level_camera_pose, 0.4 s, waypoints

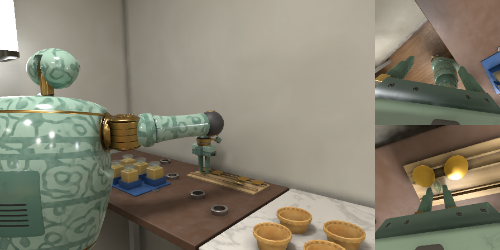R 71 403 1306, 0 100 0, 71 0 -70, 25. L -645 281 1298, 1 100 0, 100 -1 -6, 110. Base. Camera 435, 0 14 99, 100 2 0
R518601576500600500571500430025 L339570574501600500600499494110 B500500500

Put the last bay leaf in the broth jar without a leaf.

R518604576
